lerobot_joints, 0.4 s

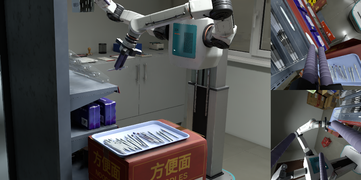R joints 126 68 86 92 131 85 -45, 567 -228 1418, 17 91 -37, 85 -33 -41, 116. L joints 126 33 56 103 107 54 -71, 630 21 1075, 20 -41 -89, -90 29 -33, 12. Torso joints 761. Camera 1714 1500 1436, -61 -75 -25, -78 63 2
{"right_j1.pos": 125.7, "right_j2.pos": 68.5, "right_j3.pos": 86.5, "right_j4.pos": 91.9, "right_j5.pos": 131.4, "right_j6.pos": 85.2, "right_j7.pos": -45.3, "right_grip.pos": 100, "left_j1.pos": 125.7, "left_j2.pos": 32.9, "left_j3.pos": 56.1, "left_j4.pos": 102.6, "left_j5.pos": 107.3, "left_j6.pos": 53.8, "left_j7.pos": -71.4, "left_grip.pos": 10, "t1.pos": 760.9}

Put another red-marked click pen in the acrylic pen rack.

{"right_j1.pos": 125.7, "right_j2.pos": 68.5, "right_j3.pos": 86.5, "right_j4.pos": 91.9, "right_j5.pos": 131.4, "right_j6.pos": 85.2, "right_j7.pos": -45.4, "right_grip.pos": 100, "left_j1.pos": 119.0, "left_j2.pos": 23.7, "left_j3.pos": 62.2, "left_j4.pos": 85.5, "left_j5.pos": 112.0, "left_j6.pos": 63.1, "left_j7.pos": -92.1, "left_grip.pos": 9, "t1.pos": 760.9}
